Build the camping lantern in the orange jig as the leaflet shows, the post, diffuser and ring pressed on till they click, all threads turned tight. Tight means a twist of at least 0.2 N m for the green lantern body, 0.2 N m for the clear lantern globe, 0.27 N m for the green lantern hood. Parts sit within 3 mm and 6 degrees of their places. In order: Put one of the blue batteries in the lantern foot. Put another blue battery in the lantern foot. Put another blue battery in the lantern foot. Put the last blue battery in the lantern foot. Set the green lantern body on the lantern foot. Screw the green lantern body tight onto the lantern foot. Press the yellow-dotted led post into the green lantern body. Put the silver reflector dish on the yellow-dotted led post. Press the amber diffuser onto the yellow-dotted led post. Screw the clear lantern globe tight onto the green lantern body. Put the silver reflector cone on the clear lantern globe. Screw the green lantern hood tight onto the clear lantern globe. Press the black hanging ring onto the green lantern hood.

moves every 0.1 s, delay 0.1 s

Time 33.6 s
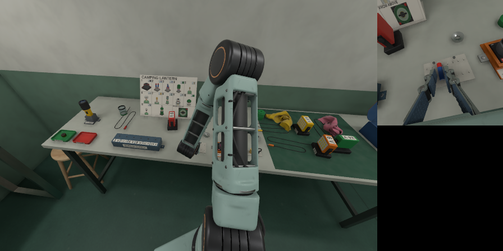C542 R506665388509574567599500486021e526530331

hold
hold
hold
hold
hold
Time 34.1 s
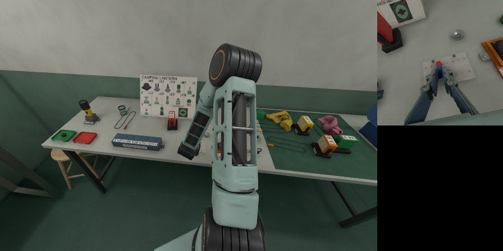C542 R506667388509574567599500487013e527532332

hold
Re488497498
Re475494495
Re470494494
Re469495493
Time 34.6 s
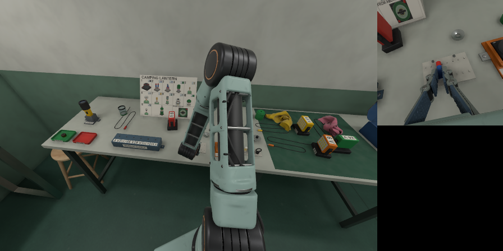C542 R506667388508574567599500487013e522531332

R499500500e470496492
Re470497492
Re471498492
Re472500492
Re472501492
